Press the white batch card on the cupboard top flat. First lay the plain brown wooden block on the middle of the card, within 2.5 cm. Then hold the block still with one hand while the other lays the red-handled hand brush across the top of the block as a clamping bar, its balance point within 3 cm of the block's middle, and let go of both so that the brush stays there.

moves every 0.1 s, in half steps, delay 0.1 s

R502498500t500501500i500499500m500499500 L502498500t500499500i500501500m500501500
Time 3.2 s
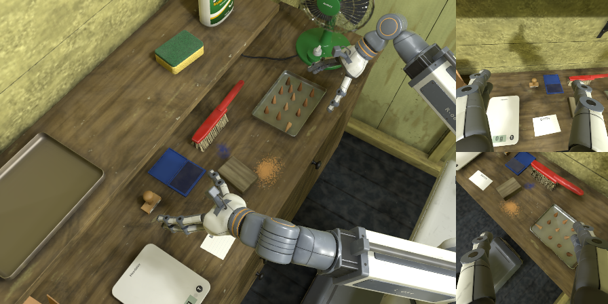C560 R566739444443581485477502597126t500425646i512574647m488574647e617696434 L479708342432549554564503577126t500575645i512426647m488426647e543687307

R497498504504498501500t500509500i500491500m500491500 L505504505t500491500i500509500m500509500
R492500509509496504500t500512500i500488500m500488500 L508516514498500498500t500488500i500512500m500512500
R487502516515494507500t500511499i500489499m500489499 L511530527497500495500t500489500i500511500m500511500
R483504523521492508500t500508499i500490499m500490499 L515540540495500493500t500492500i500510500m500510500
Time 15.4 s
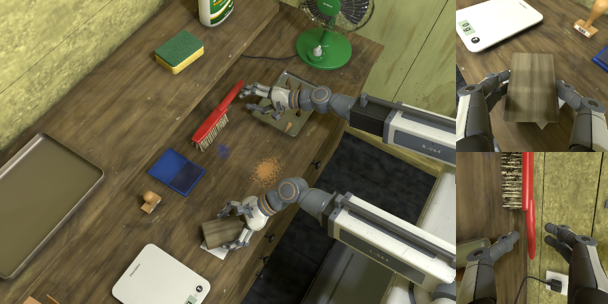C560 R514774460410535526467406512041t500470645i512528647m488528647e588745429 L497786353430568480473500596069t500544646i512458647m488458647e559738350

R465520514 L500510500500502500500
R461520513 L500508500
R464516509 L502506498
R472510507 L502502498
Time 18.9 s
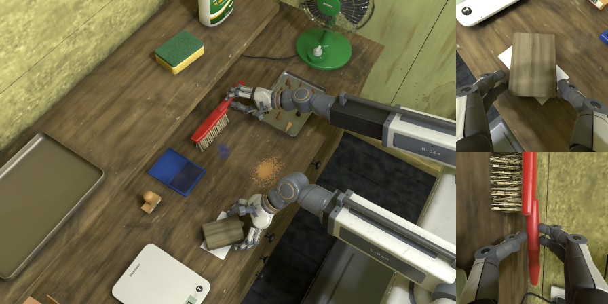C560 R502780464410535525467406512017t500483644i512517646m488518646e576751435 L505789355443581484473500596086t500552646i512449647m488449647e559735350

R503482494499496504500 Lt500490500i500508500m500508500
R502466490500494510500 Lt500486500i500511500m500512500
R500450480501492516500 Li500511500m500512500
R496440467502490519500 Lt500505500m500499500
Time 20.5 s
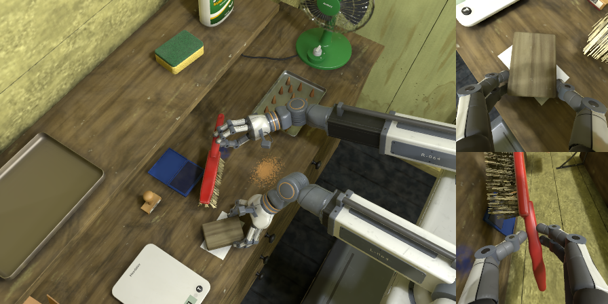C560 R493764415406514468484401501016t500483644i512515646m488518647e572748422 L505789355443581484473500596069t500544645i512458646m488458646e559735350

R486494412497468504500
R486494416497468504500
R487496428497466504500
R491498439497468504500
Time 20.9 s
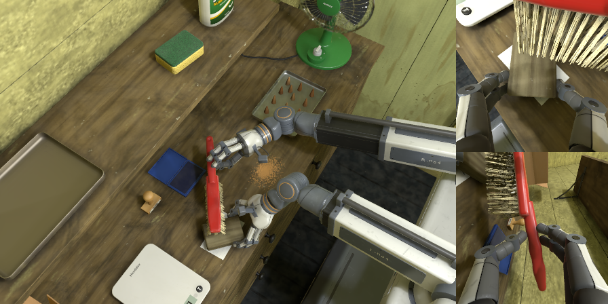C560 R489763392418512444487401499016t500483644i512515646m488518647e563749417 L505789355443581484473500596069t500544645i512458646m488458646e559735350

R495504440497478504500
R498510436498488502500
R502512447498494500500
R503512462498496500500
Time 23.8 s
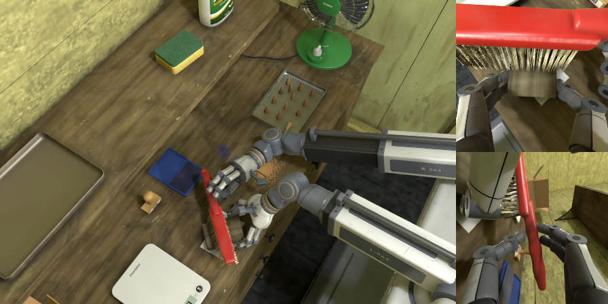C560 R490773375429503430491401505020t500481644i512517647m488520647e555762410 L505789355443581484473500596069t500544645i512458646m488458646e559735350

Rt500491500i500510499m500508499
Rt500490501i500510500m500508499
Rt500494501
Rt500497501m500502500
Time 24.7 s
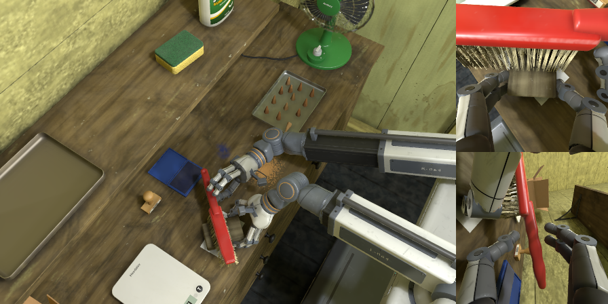C560 R490773375429503430491401505040t500471645i512528647m488528647e556762411 L505789355443581484473500596069t500544645i512458646m488458646e559735350

R539494540 Lt500503500i500497500m500497500
R542488545 Lt500503500i500496500m500496500
R542482547 L504496501500500498500t500510500i500489500m500489500
R540476546 L511486504504498491500
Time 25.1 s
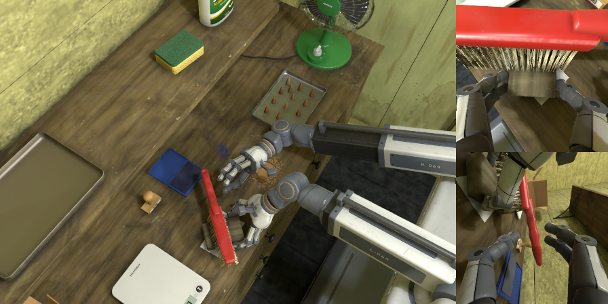C560 R497773383429503430491401505040t500471645i512528647m488528647e563761417 L505789355443581484473500596075t500547645i512455647m488455647e559735350

R538472546 L519474506505498483500t500506500m500494500
R536472544 L526456505507500477500m500498500
R533474541 L528440501509502473500
R525478531 L524432492509500475500
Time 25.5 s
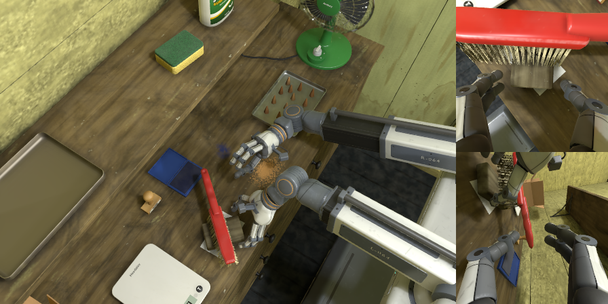C560 R507767394429503430491401505040t500471645i512528647m488528647e571756425 L509784356453587487472500596094t500556646i512445647m488446647e557728349

R518482522 L517432485506500481500
R512490512 L513442484503500486500
L511456488502500492500
L505476493501500496500
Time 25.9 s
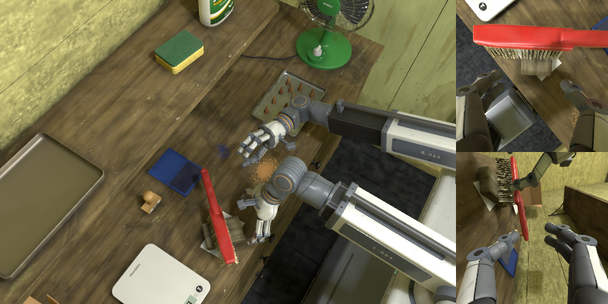C560 R511764400429503430491401505040t500471645i512528647m488528647e575754429 L513771354467594491472499596094t500556646i512445647m488445647e554714346

L503492496
hold
hold
hold
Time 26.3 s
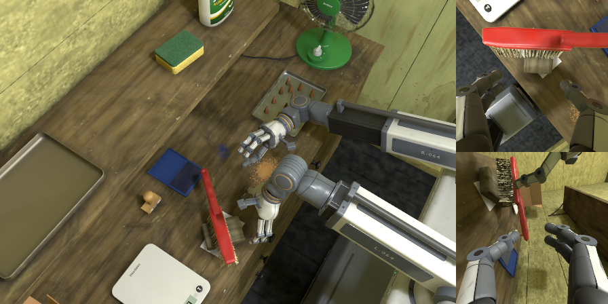C560 R511764400429503430491401505040t500471645i512528647m488528647e575754429 L514768353469595492472500596094t500556646i512445647m488445647e554712345

hold
hold
hold
hold
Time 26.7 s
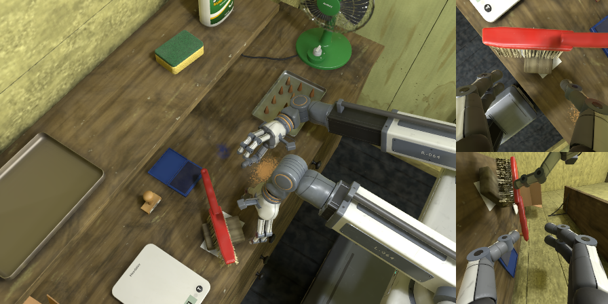C560 R511764400429503430491401505040t500471645i512528647m488528647e575754429 L514768353469595491472500596094t500556646i512445647m488445647e554712345

hold
hold
hold
hold
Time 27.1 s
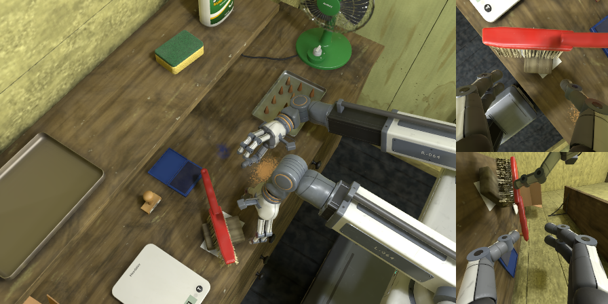C560 R511764400429503430491401505040t500471645i512528647m488528647e575754429 L514768353469595491472500596094t500556646i512445647m488445647e554712345

done
